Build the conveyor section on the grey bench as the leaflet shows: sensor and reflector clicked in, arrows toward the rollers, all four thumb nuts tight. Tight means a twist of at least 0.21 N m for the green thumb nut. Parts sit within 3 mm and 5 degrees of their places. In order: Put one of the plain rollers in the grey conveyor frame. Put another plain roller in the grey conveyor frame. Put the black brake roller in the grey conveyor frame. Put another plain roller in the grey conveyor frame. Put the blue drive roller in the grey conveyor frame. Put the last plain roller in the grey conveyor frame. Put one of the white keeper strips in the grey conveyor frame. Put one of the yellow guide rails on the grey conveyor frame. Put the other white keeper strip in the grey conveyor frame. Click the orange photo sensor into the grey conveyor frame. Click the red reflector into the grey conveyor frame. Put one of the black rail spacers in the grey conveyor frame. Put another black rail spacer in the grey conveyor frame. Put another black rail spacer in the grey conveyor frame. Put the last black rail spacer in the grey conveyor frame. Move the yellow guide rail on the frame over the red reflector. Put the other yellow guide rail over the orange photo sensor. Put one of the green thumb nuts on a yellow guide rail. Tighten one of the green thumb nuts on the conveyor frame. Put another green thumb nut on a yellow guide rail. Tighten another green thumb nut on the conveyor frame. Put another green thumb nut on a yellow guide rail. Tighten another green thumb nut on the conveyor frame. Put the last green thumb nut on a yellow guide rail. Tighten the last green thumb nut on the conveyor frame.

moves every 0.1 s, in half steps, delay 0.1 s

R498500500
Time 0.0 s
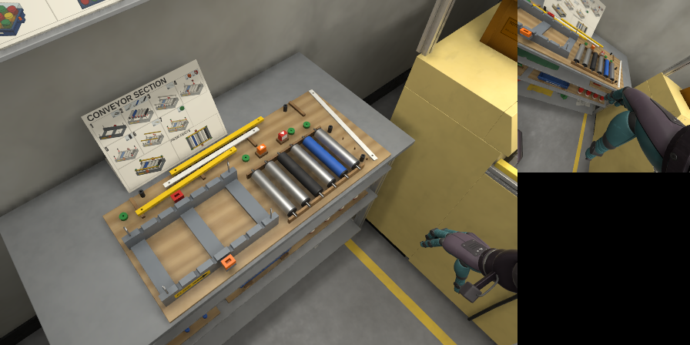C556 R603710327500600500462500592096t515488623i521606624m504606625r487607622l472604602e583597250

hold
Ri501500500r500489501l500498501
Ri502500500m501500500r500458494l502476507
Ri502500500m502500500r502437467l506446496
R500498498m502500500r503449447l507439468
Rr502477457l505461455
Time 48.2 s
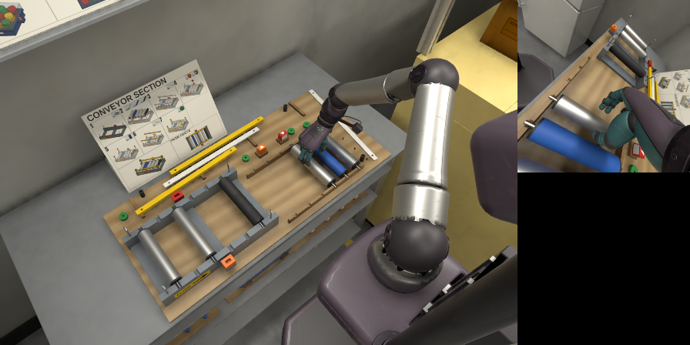C556 R544761440507600505422509438044t515517624i523576626m506576625r490540566l478539560e594645405

R499544497
R499544497
R501538498
R501532498
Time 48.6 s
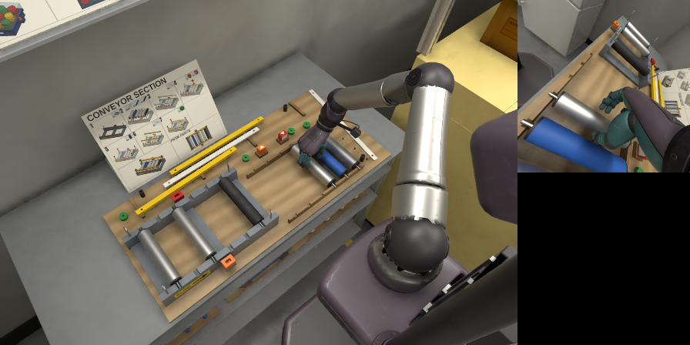C556 R544767440507600505422508438044t515517624i523576626m506576625r490540566l478539560e593649407

R501520498
hold
R501502498
Rt500505500i500495500m500495500
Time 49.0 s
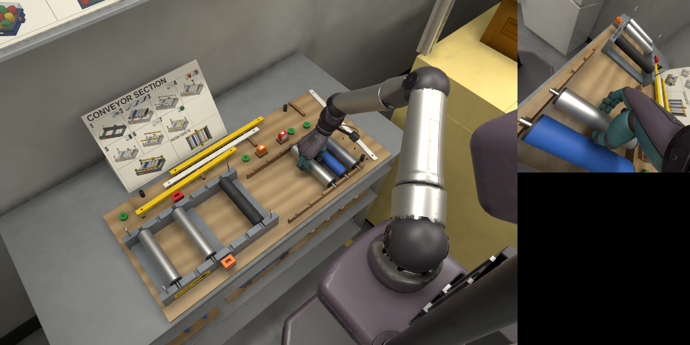C556 R544771440507600505422509438044t515517624i523576626m506576625r490540566l478539560e593653408

hold
Rt500505500i500495500m500495500
Rt500499500i500499500m500499500
Rt501516496i499491498m500493497r500500499l501500499
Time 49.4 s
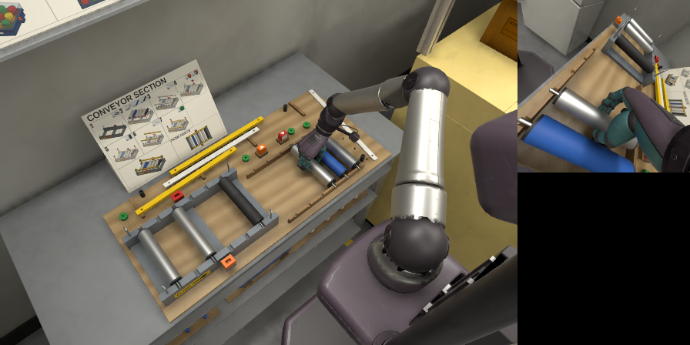C556 R544771440507600505422509438037t515521625i523572626m506573626r490540566l478539560e593653408

Rt503533489i498483495m500485494r500500497l501500497
Rt505543482i498478493m499479492
Ri498478493r500500497l501500497
Rt505542482i498477493m499479492r500500497l501501497
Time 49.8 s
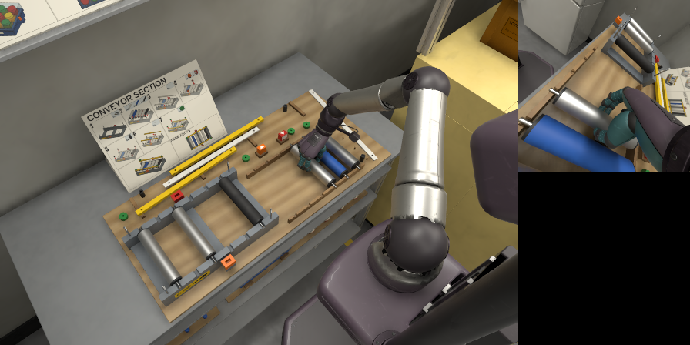C556 R544771440507600505422509438033t515523624i523571625m506571625r490540563l479539557e593653408

Rt505541482
Rt504538485i498479494m500481493r500500497l500500498
Rt504535487i498481495m500483494r500501497l500500498
Rt503531489i498484495m499485495l500500498
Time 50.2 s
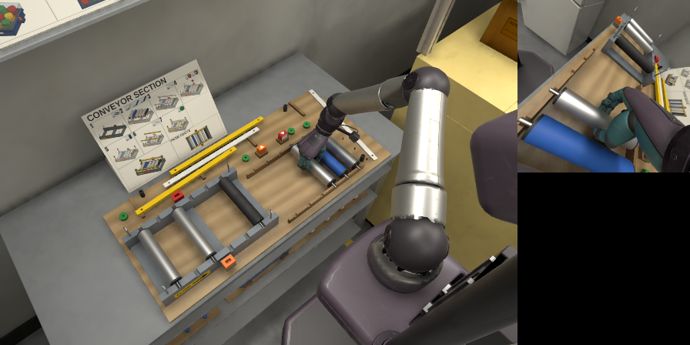C556 R544771440507600505422509438032t515523624i524571625m507571625r490540560l479539554e593653408

R501496498t502526492i498486496m499488496r500501498l500501498
R501480498t502524493i499487497m499489497r500501498
R499462497t502523494i499488497l500501499
R492442494t502522494r499501499l500501499
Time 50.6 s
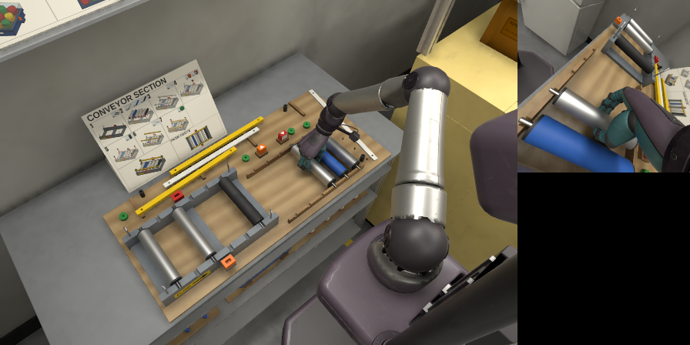C556 R544770440507600505422509438033t515523624i524571625m506571625r490541557l479540552e593652408

R481432485499500502500t502523493r499501499
R457426469498500505500t502525493
R432424451495500506500t503528491i498486496m500487495r500501499l500501500e480442482
R413428436495500506500t503531490i498484496m499485495e471444482
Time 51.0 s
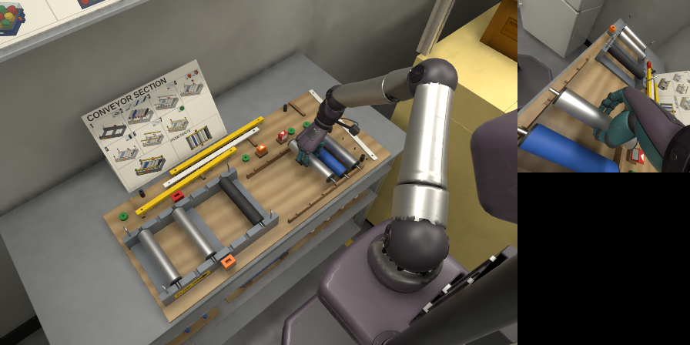C556 R540760438505600505422507438033t515523624i524571625m506571625r490542556l478541551e593645405

R403434429495500506500e464448483
R396440424495500506500t503532489
R393444422495500506500t503531490
R392446420495500506500
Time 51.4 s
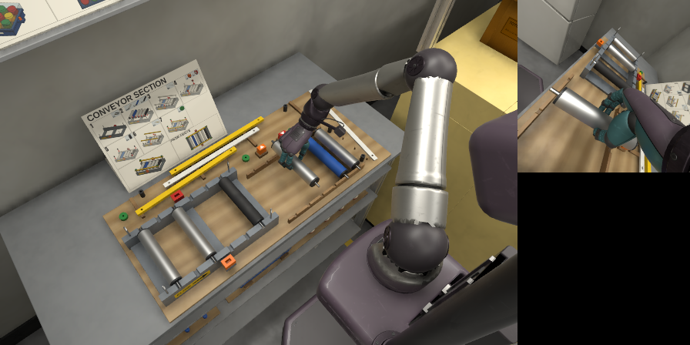C556 R525750427502600502422503438033t515523624i523571625m506571625r490543556l478542551e588636403

R392448420t503529491i499485496m500487495
R392452420496500505500t503528491i499486496
R391454421496500505500t502526492m500488496
R389456421495500506500i499487497
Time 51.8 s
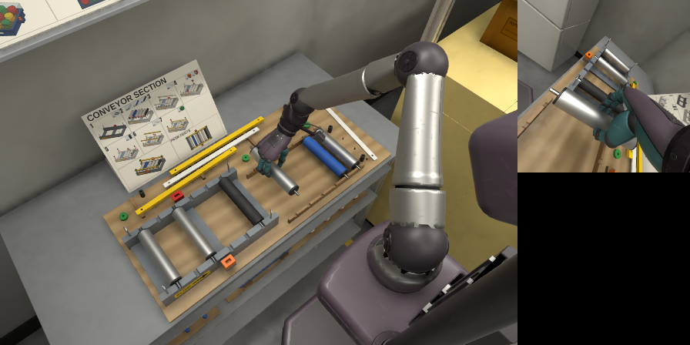C556 R507742415499600500422499438033t515523624i524570625m506570625r490543556l478542551e581630400

R390458419495500506500m500489496
R390464419495500506500
R388470418495500506500t502525493
R388480418494500508500i498488497
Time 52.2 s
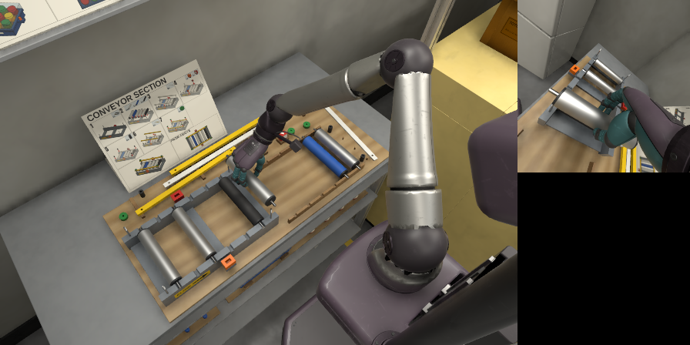C556 R489736402497600497422495438033t515523624i524570626m507571625r490543556l478542551e572627399

R388494418494500508500t502524493
R393516422493500510500m499489496e424534507
R398540425493500510500e423554515
R416568438493500510500t502526493i499487497m499488496
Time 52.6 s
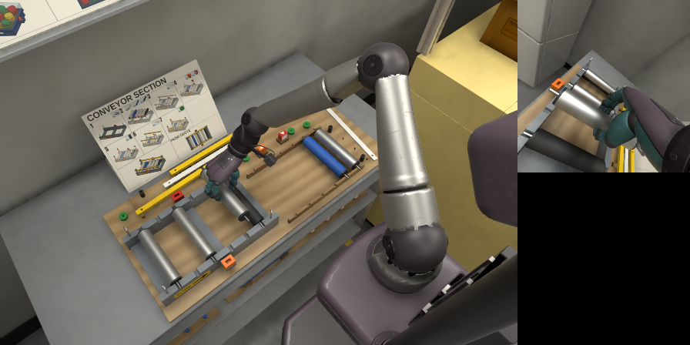C556 R471736389492599493422490438033t515523624i523571625m506571625r490543556l478542551e561630399

R438590454496500509500t503527492
R463592470497500507500
R482580483497500507500
R494558493
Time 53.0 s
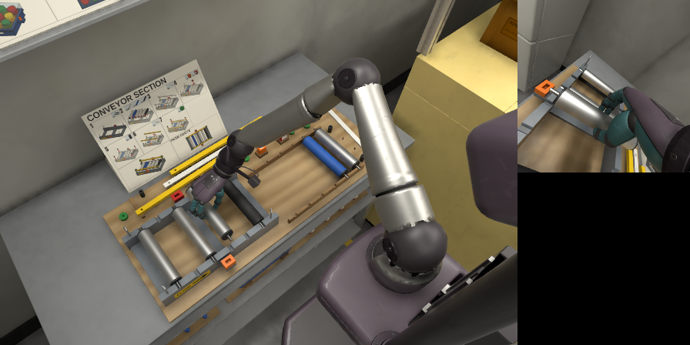C556 R460750382488599490423485438033t515523624i524571626m506571625r490543556l478542551e552642403

R499538497
R503520499t502526492
hold
hold
